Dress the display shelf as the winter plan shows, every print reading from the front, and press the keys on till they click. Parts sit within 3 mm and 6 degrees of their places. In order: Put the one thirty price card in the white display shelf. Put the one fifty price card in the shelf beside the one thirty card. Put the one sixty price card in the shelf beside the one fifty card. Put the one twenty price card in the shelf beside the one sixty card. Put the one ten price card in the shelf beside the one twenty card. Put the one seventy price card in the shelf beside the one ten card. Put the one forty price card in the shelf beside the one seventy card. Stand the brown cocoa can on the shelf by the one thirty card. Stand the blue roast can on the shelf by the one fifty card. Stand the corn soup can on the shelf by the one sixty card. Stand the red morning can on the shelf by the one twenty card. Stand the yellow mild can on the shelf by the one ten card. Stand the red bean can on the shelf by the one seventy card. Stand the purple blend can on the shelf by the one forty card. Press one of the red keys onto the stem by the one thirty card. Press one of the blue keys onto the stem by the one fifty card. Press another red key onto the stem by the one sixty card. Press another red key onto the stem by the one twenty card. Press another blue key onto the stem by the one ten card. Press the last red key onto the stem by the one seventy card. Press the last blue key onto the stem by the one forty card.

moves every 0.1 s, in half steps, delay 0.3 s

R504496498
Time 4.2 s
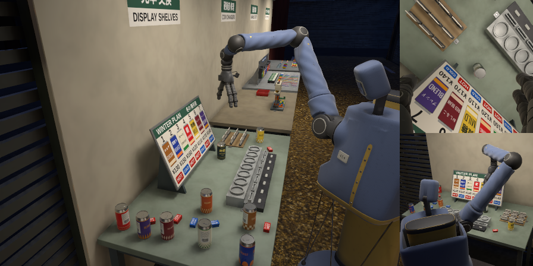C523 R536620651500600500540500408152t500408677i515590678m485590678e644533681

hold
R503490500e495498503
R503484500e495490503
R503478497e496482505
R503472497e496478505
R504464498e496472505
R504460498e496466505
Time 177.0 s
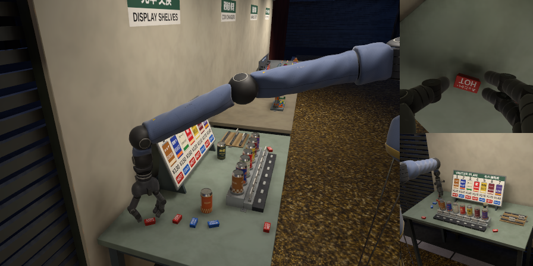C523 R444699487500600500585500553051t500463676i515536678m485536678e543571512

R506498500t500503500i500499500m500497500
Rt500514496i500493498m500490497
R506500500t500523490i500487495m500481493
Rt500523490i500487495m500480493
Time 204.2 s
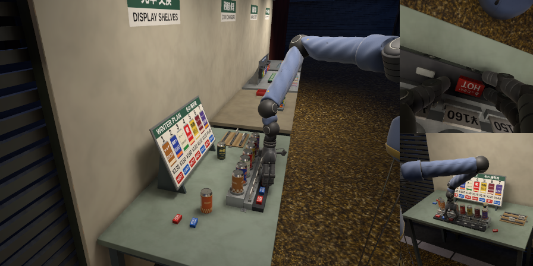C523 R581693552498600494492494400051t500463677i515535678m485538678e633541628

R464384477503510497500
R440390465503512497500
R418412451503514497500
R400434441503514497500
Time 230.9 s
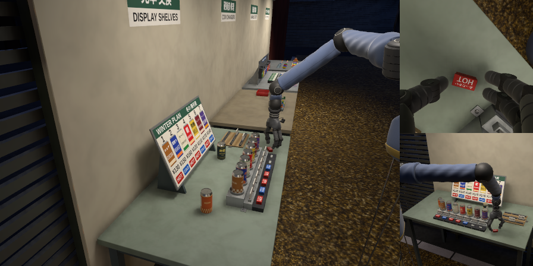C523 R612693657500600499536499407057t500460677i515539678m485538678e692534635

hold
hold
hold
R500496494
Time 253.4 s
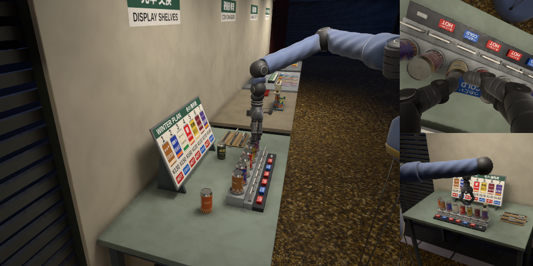C523 R576656596499600496498496400021t500476675i515505671m485536679e672532635

R586550578499504502500e573490494
R577566570499504502500e546494495
R560584556500504500500e517512499
R543590539e493522502
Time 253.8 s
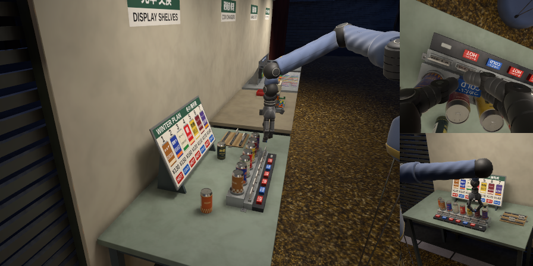C523 R596664615498600494494494400022t500476675i515505671m485536679e692528634

R525582524500502500500e480526504
R512566510e475524505
R504546501
R500524497
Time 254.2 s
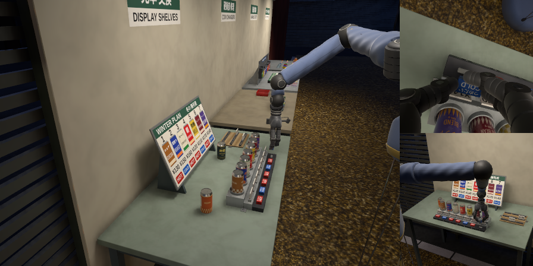C523 R606683625499600493492493401022t500476675i515505671m485536679e694531634

R500508497
hold
hold
hold
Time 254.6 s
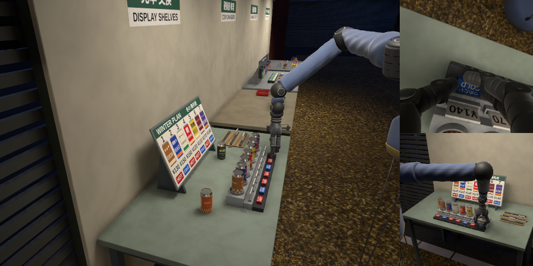C523 R607691626498600494492493401022t500476675i515505671m485536679e691533635

hold
R498498496
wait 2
R500498497
hold
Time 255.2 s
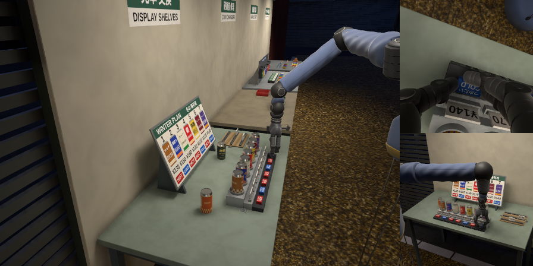C523 R606691626498600494492494401022t500476675i515505671m485536679e691533635

Rt500519494
R500498500500502500500
R498502499500506500500
R500506497500506500500t500518494m500466488
R500508497500504500500t500516494i500502501m500469489
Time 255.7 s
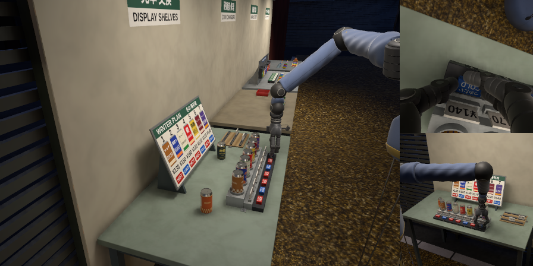C523 R606691626498600494492494401022t500476676i515505671m485535679e690533635

R501508498t500515495i500503502m500471491
R500508497t500515495m500473492
R500508497t500515495i500502501m500471490
R498506499t500514495
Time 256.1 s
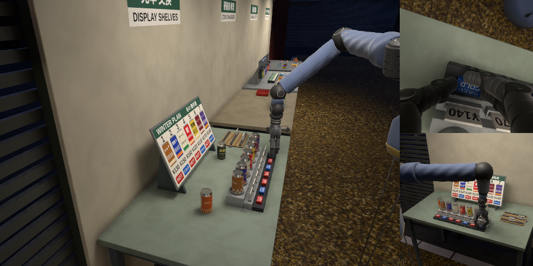C523 R606693626498600493488493401023t500475676i515506672m485535679e690534635

R498508499i500501500m500472491
R497508500
R497510500t500515495m500469490
R498498499t500518494i500497499m500467489
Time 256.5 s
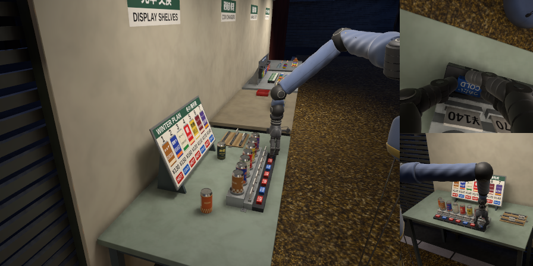C523 R607694626498600494488493401024t500475676i515508673m485535679e689534635

Rt500523490i500496498m500471492
Rt500524490m500471492
Rm500470492
hold
